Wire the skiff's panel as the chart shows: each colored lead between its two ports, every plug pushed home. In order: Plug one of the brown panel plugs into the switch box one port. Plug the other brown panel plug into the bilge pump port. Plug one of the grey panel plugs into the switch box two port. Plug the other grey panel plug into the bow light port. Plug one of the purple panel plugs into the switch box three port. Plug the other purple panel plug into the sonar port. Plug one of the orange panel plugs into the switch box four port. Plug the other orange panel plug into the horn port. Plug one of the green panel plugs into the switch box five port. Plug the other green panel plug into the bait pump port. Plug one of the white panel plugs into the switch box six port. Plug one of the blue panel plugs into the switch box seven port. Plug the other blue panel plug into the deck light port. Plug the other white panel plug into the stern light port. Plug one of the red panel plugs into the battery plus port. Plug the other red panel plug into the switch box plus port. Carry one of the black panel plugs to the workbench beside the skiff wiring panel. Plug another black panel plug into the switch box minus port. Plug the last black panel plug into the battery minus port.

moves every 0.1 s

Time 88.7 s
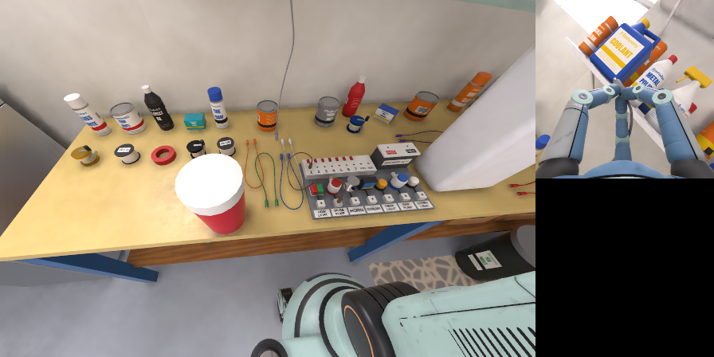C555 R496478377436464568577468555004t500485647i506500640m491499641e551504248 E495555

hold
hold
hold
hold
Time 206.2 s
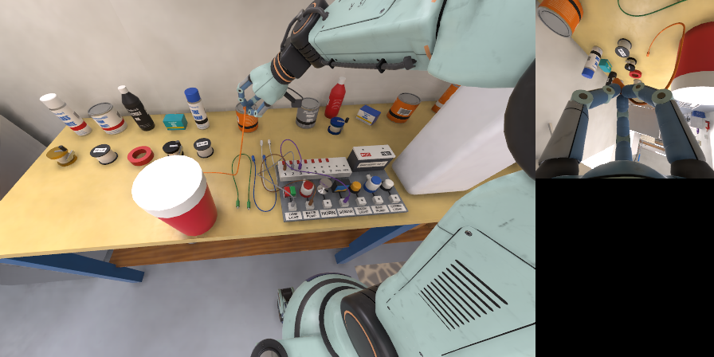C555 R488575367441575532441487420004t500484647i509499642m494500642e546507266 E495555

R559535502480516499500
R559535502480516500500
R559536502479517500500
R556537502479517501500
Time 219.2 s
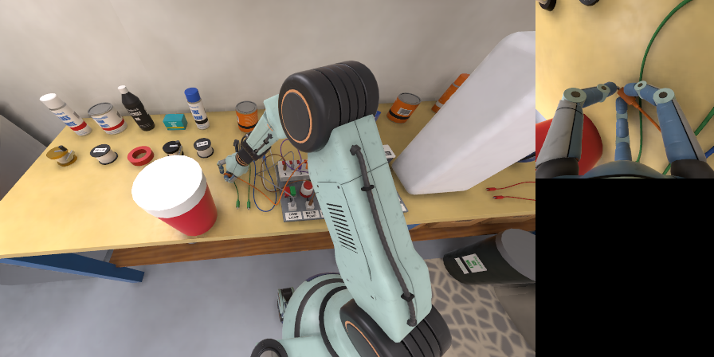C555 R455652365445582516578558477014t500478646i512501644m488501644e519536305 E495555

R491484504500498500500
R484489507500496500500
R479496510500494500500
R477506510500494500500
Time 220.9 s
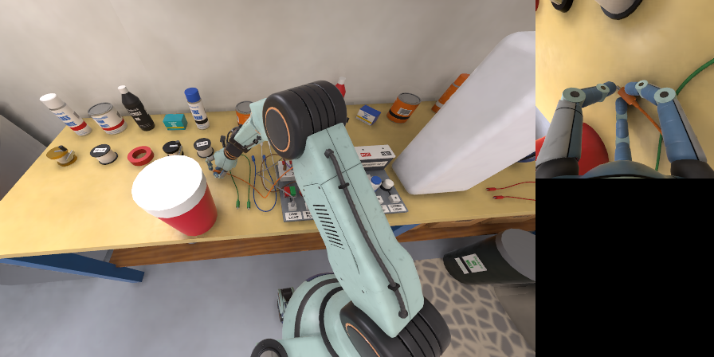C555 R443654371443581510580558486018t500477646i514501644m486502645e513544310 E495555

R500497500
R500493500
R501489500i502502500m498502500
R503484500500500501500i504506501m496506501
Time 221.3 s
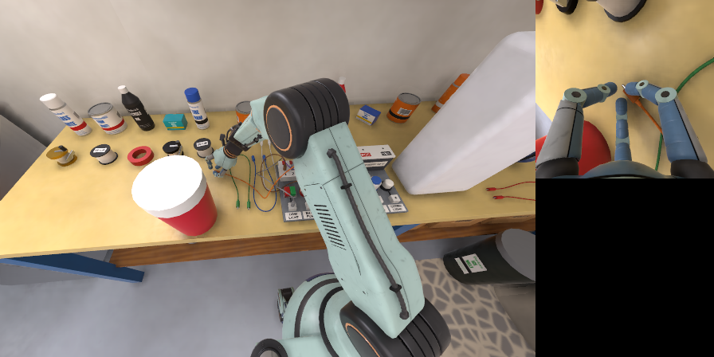C555 R443651371443581510580558486017t500479646i514502644m486502644e514543309 E495555

R508481499501500503500t500499500i504507502m496507502
R519482497501500508500i503507502m497506502
R529486495502499512500m498504501
R535492495502499514500i501503501
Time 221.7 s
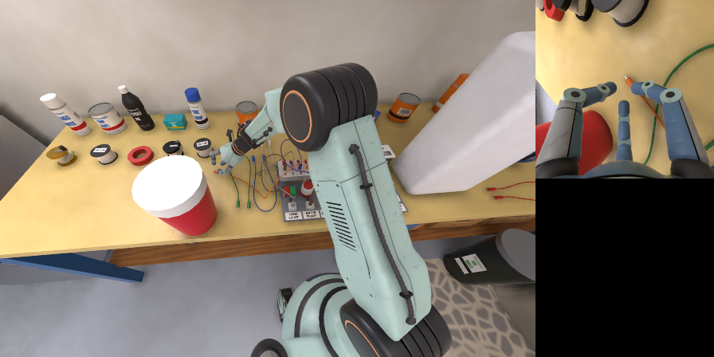C555 R450643370434574511573567488026t500478646i518509646m482509646e521536307 E495555

R535499495502500514500
R526503496502500512500
R516505498501500508500
R508504499i501500500
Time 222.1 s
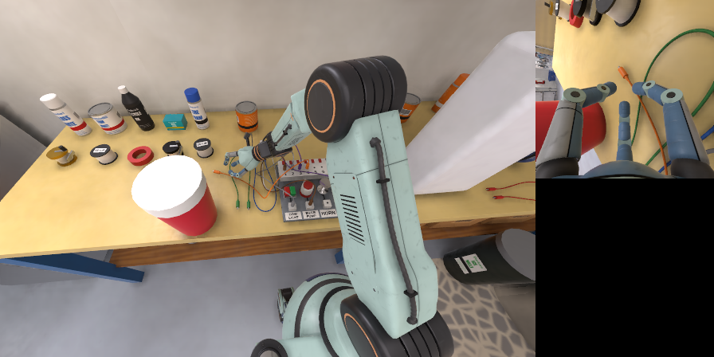C555 R461643368423562514561579490027t500478646i518511646m481510646e529536310 E495555

hold
hold
hold
hold
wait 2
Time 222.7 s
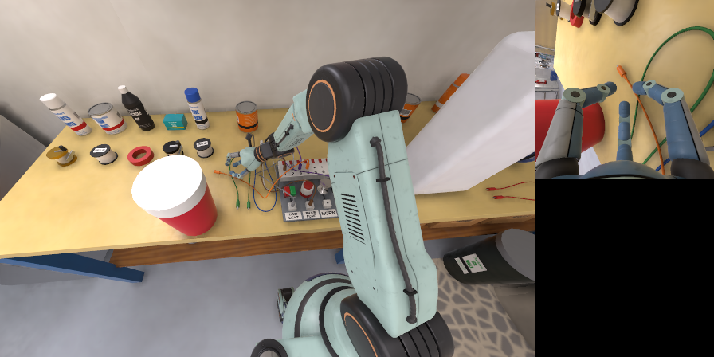C555 R462644368422562513561579490028t500478646i519511646m481510646e529536310 E495555

R495502500501501500500
R489504500501503500500
R482506501500505500500
R478508502500506500500
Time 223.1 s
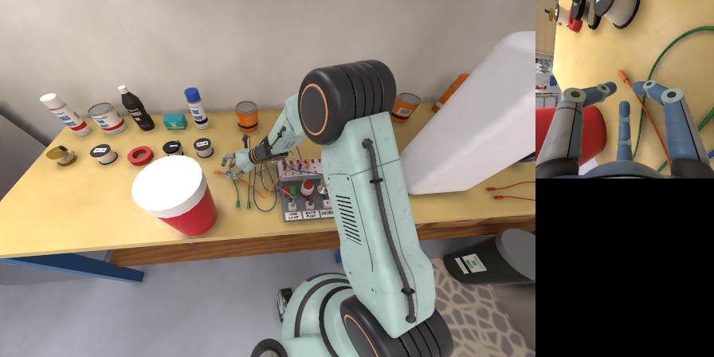C555 R456646369423561518560579487028t500478646i519511646m481510646e526537310 E495555

R476510502500506501500
R478511502500506501500
R485514501
R491516500501502500500
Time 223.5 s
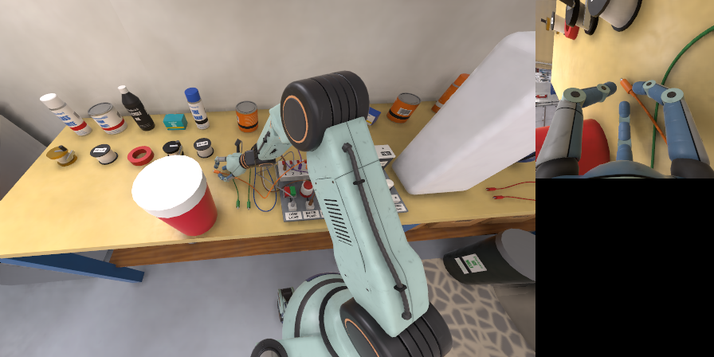C555 R449651369424561522558579483028t500478646i519511646m481510646e520541311 E495555

R497513501
R499510501
R500507500i500501501m500501501
R499507500i501503501m500504501
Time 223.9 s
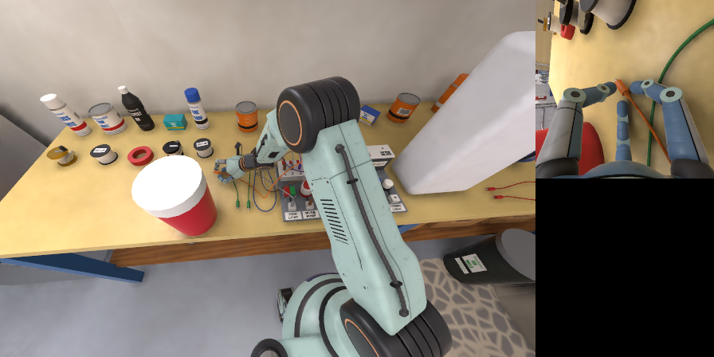C555 R448654370424560524558580483025t500478646i519506645m481506645e518544313 E495555

Ri501505502m500505502
Ri501506502m499506502
Ri502507502m499507502
Ri502508503m498508503
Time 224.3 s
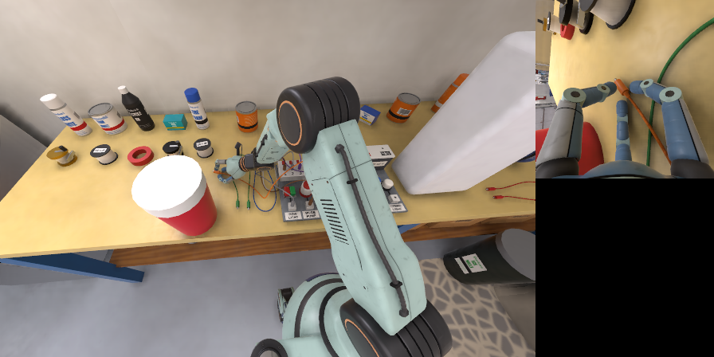C555 R448654370424560524558580483025t500478646i519506645m481506645e518544313 E495555

Rt500505500i490499501m510499501
Ri485496495m515496495
Rm514497495
Ri494500497m506500497
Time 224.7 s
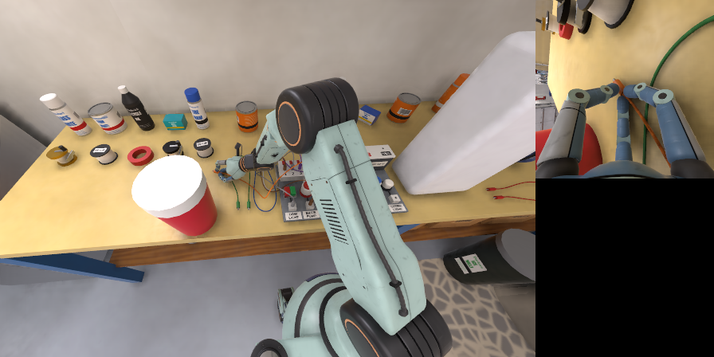C555 R448655370424561524558579483008t500483646i509501643m491502643e518544313 E495555

Ri493500498m507500498
Ri491500497m509499497
Ri490499497m510499497
hold
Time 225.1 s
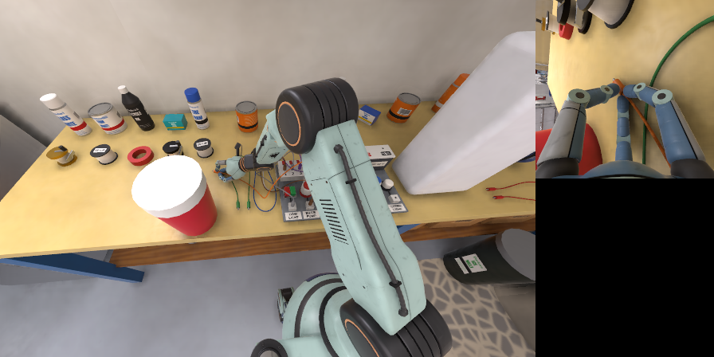C555 R448655370424561524558579483007t500483646i509501644m492502644e518544313 E495555

hold
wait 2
Rt500502500i489498494m510497494
Ri484495489m516494489
Ri484495490
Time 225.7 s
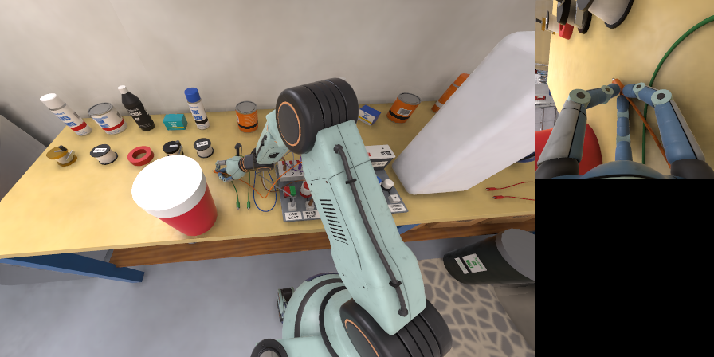C555 R448655370424561524558579483006t500484646i509500644m492500644e518545313 E495555

Rm516496490
Rt500503500i484497491
Rt500505500
Rt500506499
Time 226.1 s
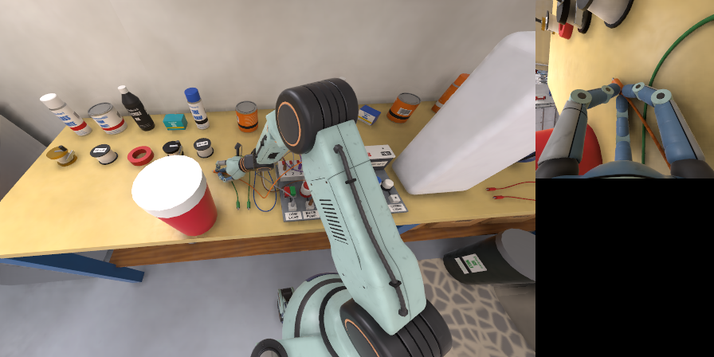C555 R448656370424561524558579483006t500484647i509499643m492500643e518545313 E495555

hold
hold
hold
R500500500
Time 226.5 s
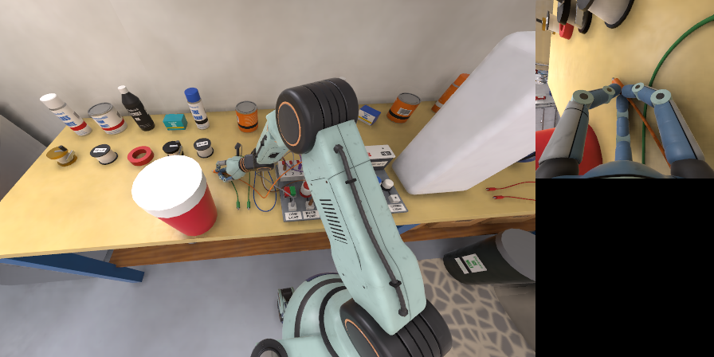C555 R448655370424561524558580483004t500485648i508499643m493500643e518545313 E495555

R500498500
R500493500
R501487500499501500500
R504479498498505500500
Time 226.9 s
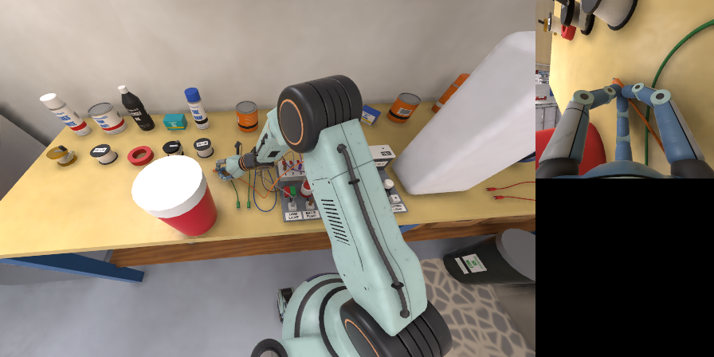C555 R448652370424561524558579482003t500486647i508499643m493500643e519542311 E495555

R509471495497510501500
R518465491495517502500
R528462488492524502500
R535464485490528503500
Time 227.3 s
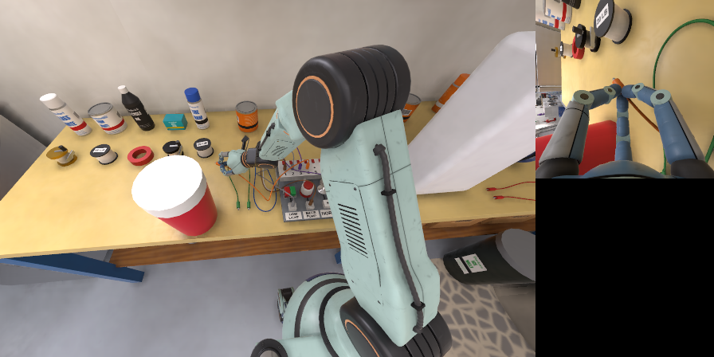C555 R456638367430561537549579463003t500486647i508499643m493500643e524528300 E495555

R541465483489531504500
R546468482488531503500
R549470480488530501500
R551472479489527496500
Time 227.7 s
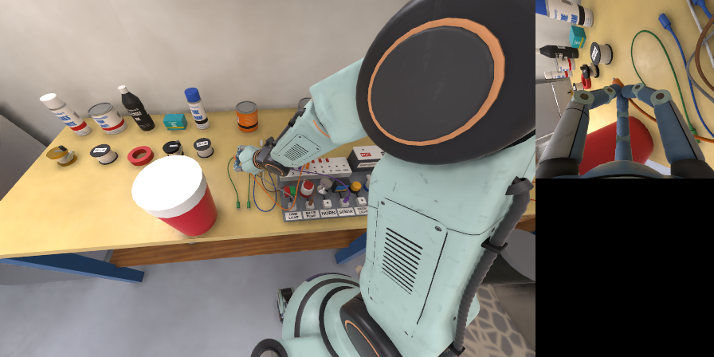C555 R476624359448566554521572434003t500486647i508499643m493500643e534513280 E495555

R553472479488523491500
R555474480487520489500
R555477481487519489500
R552481482486520494500
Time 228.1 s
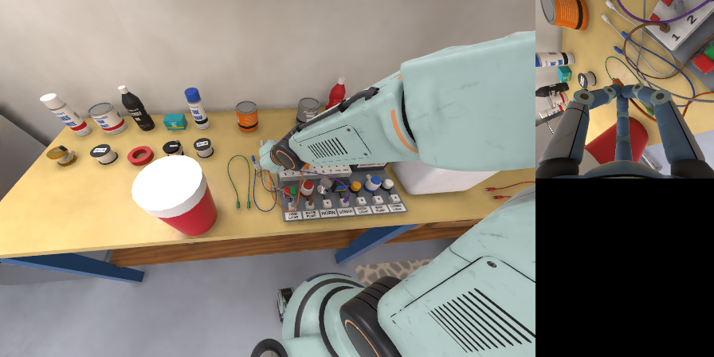C555 R500613350475580554506557418003t500486647i508499643m493500643e546505259 E495555

R549484483486524500500
R546488484486527506500
R542491486488529511500
R540494488489530513500
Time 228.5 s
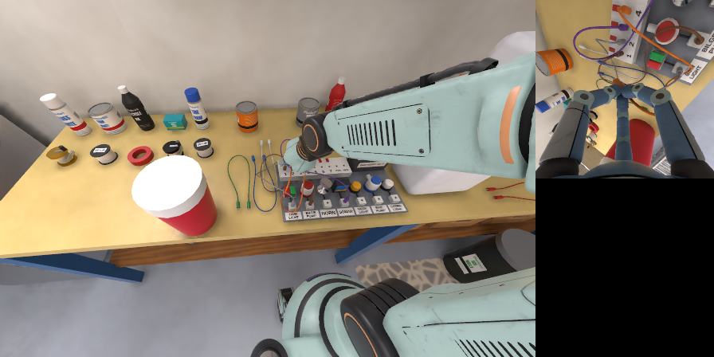C555 R520608342486588544469538413003t500486647i508499643m493500643e551503246 E495555

R538497488489530513500
R537500488490529514500
R536503488490529514500
R534507489490529514500
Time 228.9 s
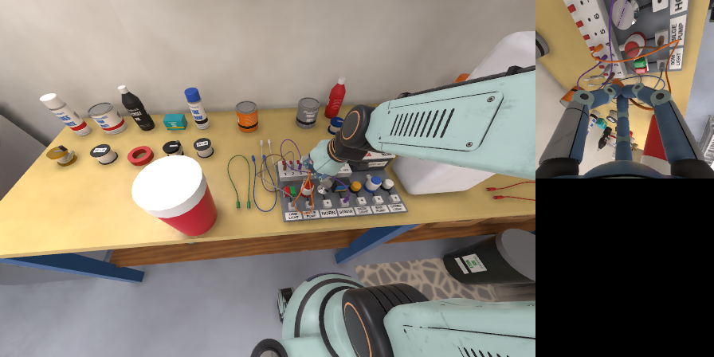C555 R536608336483591537428515432003t500486647i508499643m493500643e551503240 E495555

R532510490489530515500
R530514491488529516500
R527518491488528516500
R524522493488527517500
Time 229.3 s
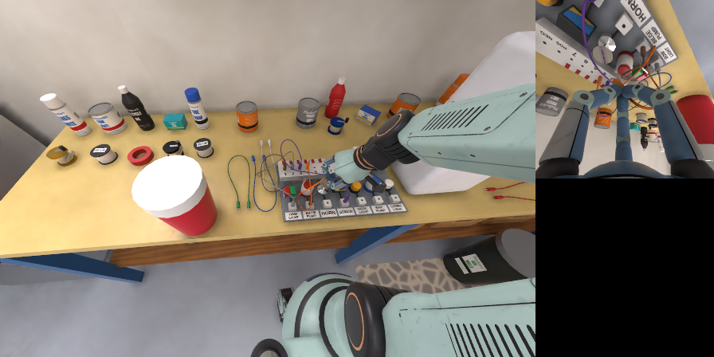C555 R549614332475592531406485469003t500486647i508499643m493500643e549503245 E495555

R520524494488526517500
R516528495487525518500
R512529496487524518500
R509528498488522517500
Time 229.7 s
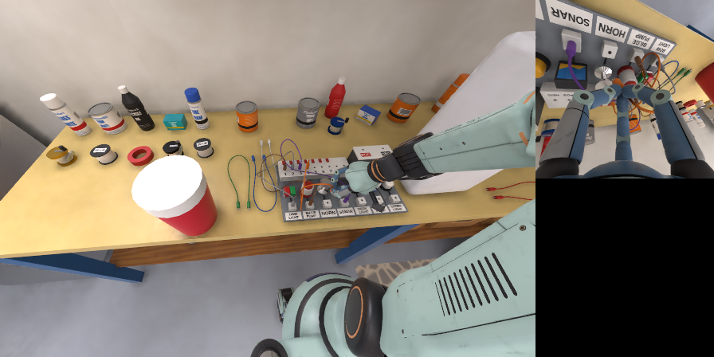C555 R555625330461588526410457510003t500486647i508499643m493500643e555505261 E495555

R506525498489519516500
R503518499493513511500
R502511500496508507500
R500505499
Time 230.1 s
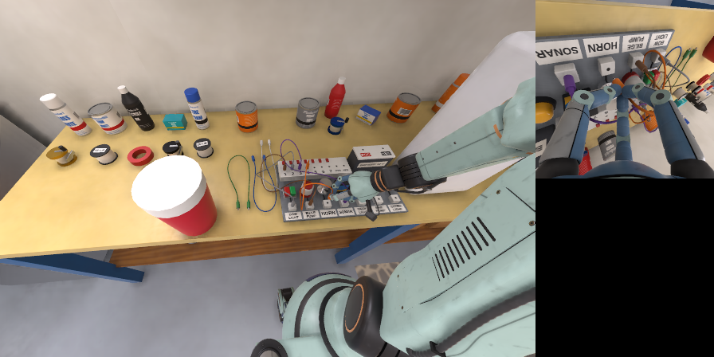C555 R557633329450583525424444534003t500486647i508499643m493500643e563509272 E495555

R500502499
R500500500500500500500
R500500500
hold
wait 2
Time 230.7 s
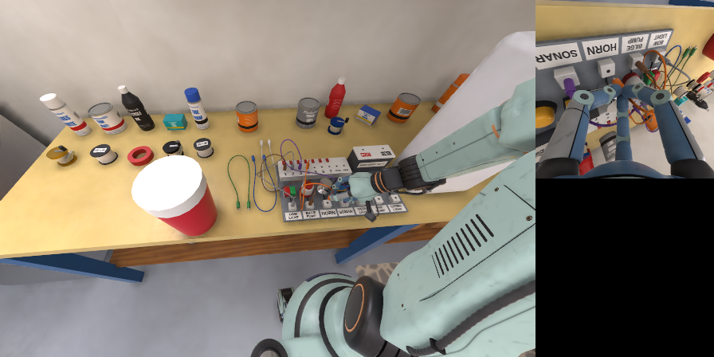C555 R557634329450583525425444535003t500486647i508499643m493500643e563509273 E495555

R502504499500500503500
R504509497500500505500
R505511497500500506500
R503510498501500506500
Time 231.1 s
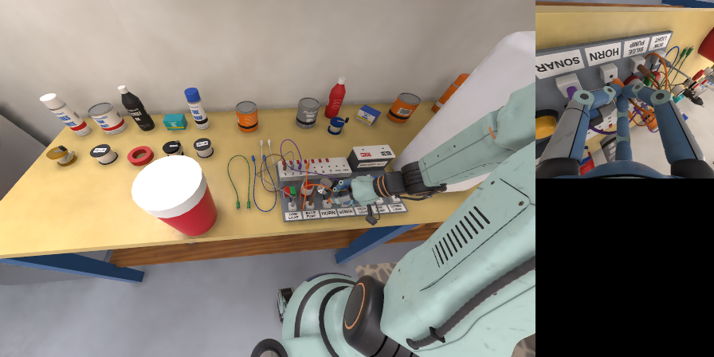C555 R558637328444579525429438535003t500486647i508499643m493500643e567512277 E495555

R501507500501500504500
R499504501
R499503502
R499503502
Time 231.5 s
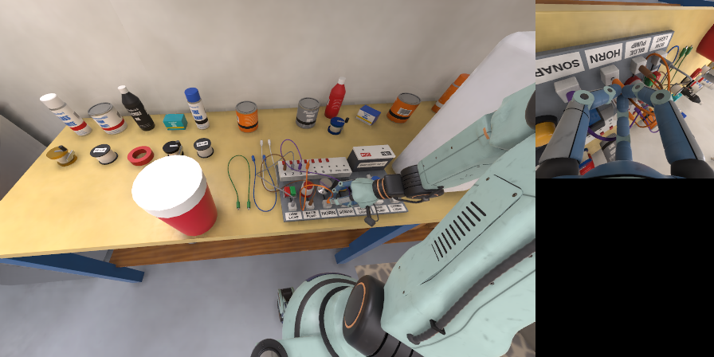C555 R558639329442577526431436534003t500486647i508499643m493500643e570514281 E495555

R499503501
R499503501
R500504500
R500505500t500498499
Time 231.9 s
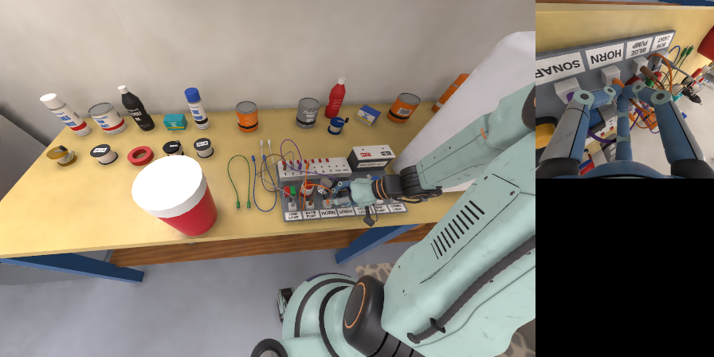C555 R558640329442577526431436534003t500486647i508500643m493501643e571514282 E495555

Rt500496499
Rt500495499
R499503500t500498500
Rt500501500
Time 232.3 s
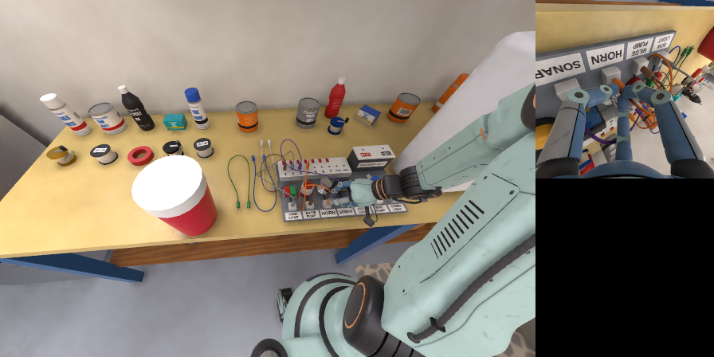C555 R558640329442577526431436534005t500482646i508500643m493501643e571514282 E495555

hold
hold
R500505500
R500507500
R500508500
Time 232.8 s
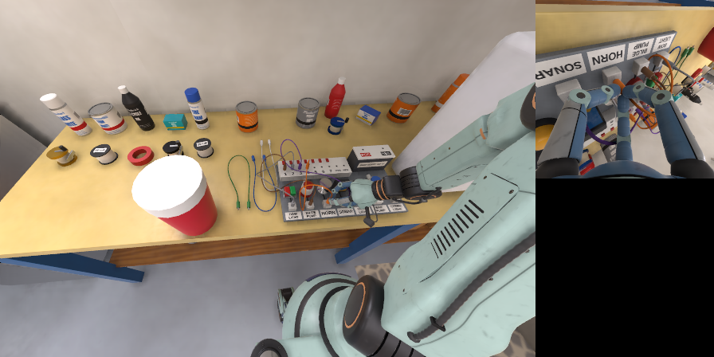C555 R558641329442577526431436534004t500484646i508501643m493501643e571515282 E495555

R499509500
hold
hold
hold
Rt500494500i513511503m486510504
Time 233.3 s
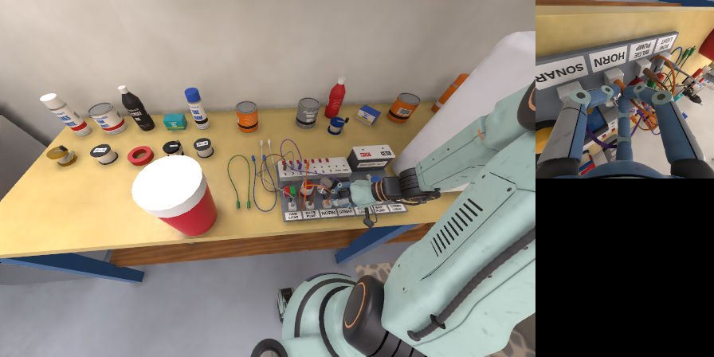C555 R559642329442577526431436534005t500484646i508502643m493503643e572515283 E495555

R499505500i516513504m483512505
R499503501i518514504m481513505
R500499501i509506502m491506502
R501497500i500499501m500499500
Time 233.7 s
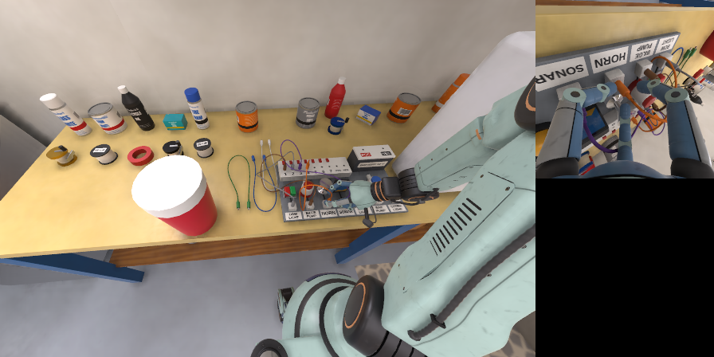C555 R558643329442577526431436534035t500478646i523515647m476514647e572516283 E495555

R502497500i496497499m504497499
R503494499m504497499
R506489497i498498499
R510480494499501500500i499499500
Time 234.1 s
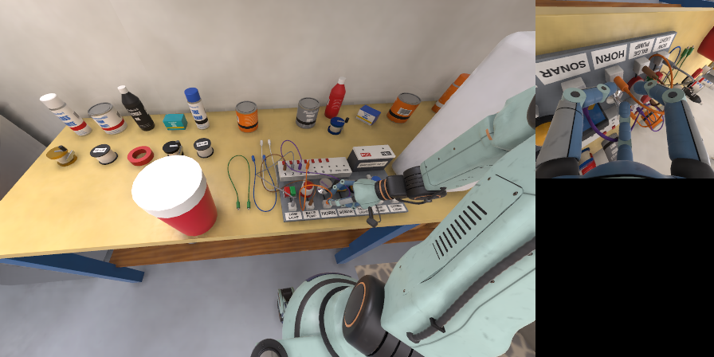C555 R561639328442577526431437535029t500478646i520512646m480511647e571514281 E495555

R513471491497501500500
R510461486493502499500
R503454481488503498500
R491449480483505496500
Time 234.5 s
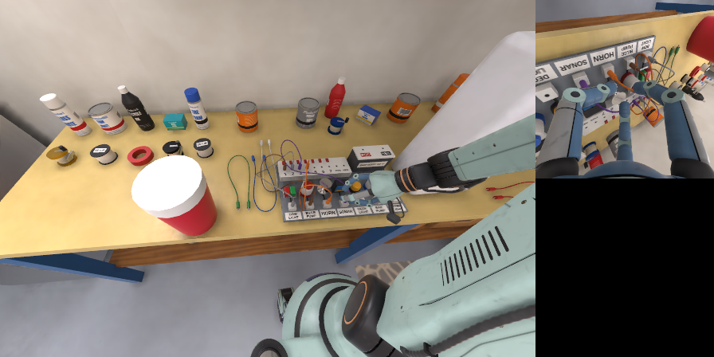C555 R563621321445581518431443545028t500478646i519511647m481511646e562507266 E495555

R478447482480507495500
R463450488478508494500
R452456494478508494500
R445464501478509493500
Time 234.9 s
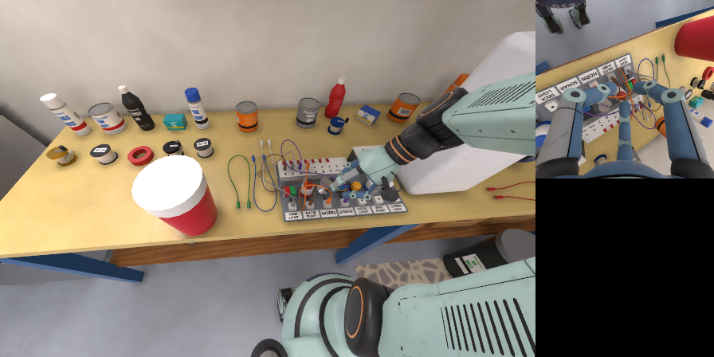C555 R547600316455589498434468568028t500478646i519511647m481511646e549503247 E495555

R440472508479509492500
R435481513479509491500
R434491517480510490500
R434502521481510489500
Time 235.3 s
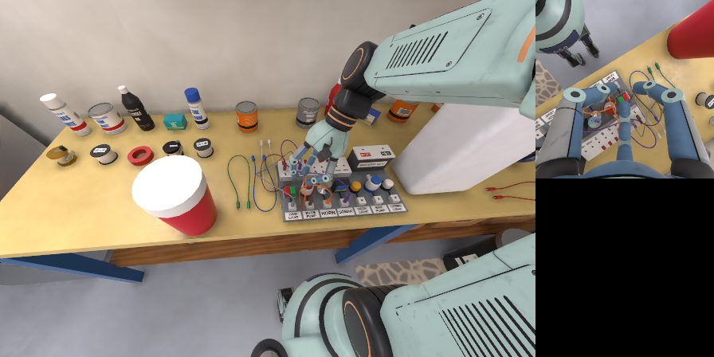C555 R520594321468591476443502582028t500478646i519511647m481511646e550504253 E495555

R435513524481510489500
R440524526482510488500
R445533527483510487500
R451542527484509485500
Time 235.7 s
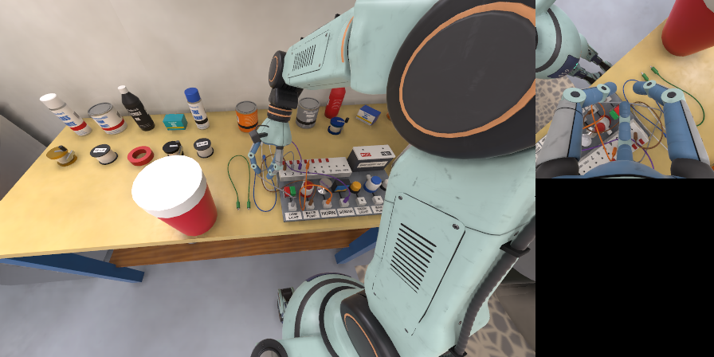C555 R496604332481588455459534585028t500478646i519511647m481511646e539513282 E495555

R457550527484509484500
R465556526485509484500
R473559524487508483500
R480558521488507484500
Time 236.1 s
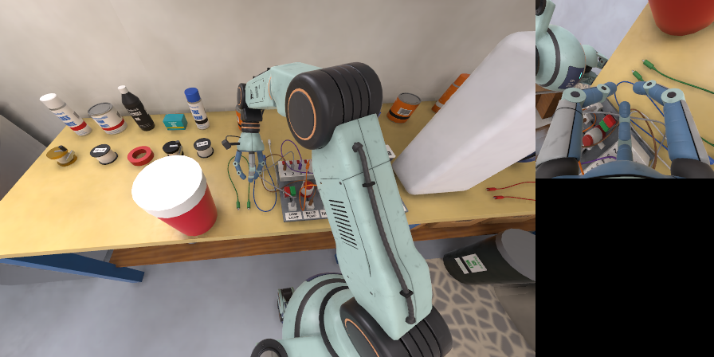C555 R483627342497579438481560578028t500478646i519511647m481511646e521537308 E495555

R485553517490506486500
R490540512493505489500
R495525507496503493500
R498512502
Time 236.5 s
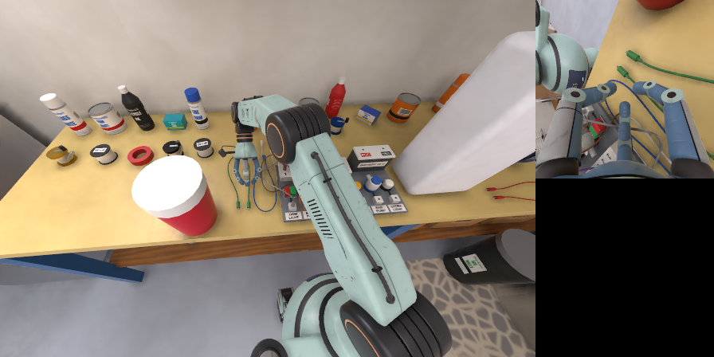C555 R480642347504572431495569572028t500478646i519511647m481511646e514559320 E495555

R499505500
R499501500500500500500
R500501500
hold
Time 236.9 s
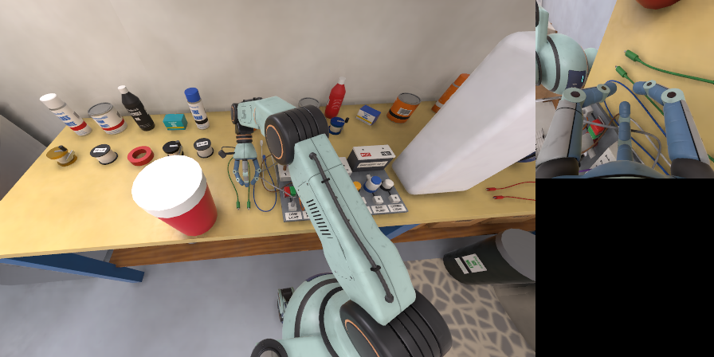C555 R479642347504572431495569572028t500478646i519511647m481511646e513561320 E495555

hold
hold
R500502496t500502500i496498499m503498499
R500504492t500511496i485491493m515491493
R500507487t500503499i495497498m505497498
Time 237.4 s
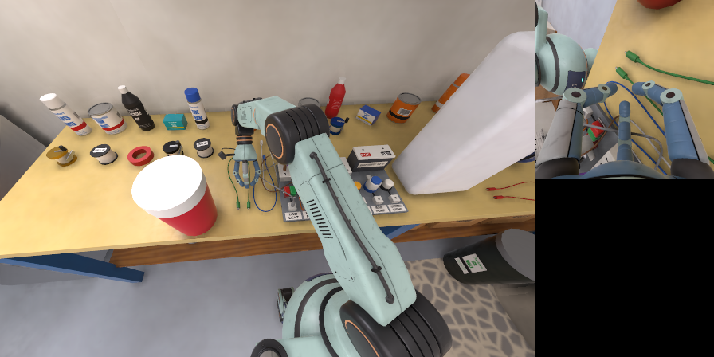C555 R479643345504572431495569572021t500481646i515509645m484509645e513559320 E495555

R500510482t500513494i484491491m516491491
R500511481t500499501i501500501m499501501
R500511482501499500500t500508497i491495495m509495495
R500512487t500496503i504503504m496503504
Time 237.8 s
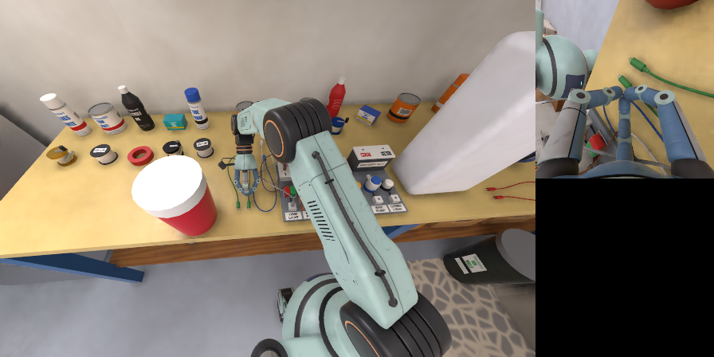C555 R479648338504572431495569572004t500488643i507504642m492504642e512555317 E495555

R500513491500500500500t500494503i508505505m492505505
R500513495
R500511498
R500509500i503502501
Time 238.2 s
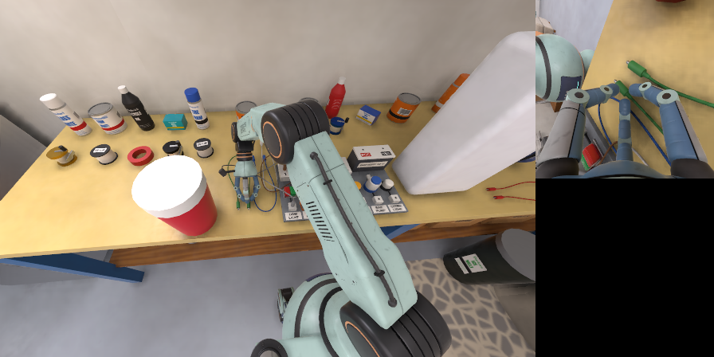C555 R479653335504572431495569572018t500482646i514508646m485509646e511557317 E495555

R500507500
R500506500
hold
R500505499i501505502m499504502
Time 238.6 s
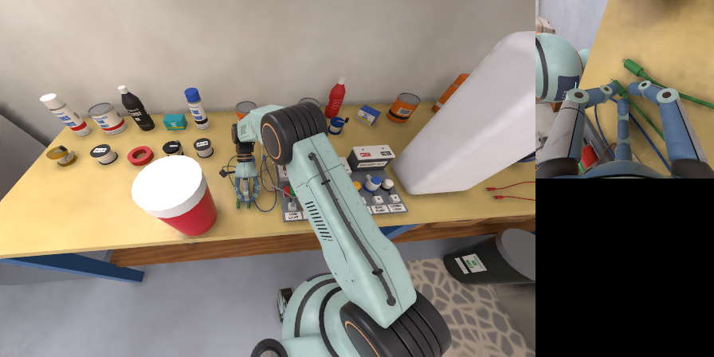C555 R479655336504573431495569572017t500482646i515505645m485505645e511558318 E495555

Rm499506502
Ri502507502
Ri502508503m498508503
Rt500499500i489498499m511498499
Ri483494491m517494491
R500504498
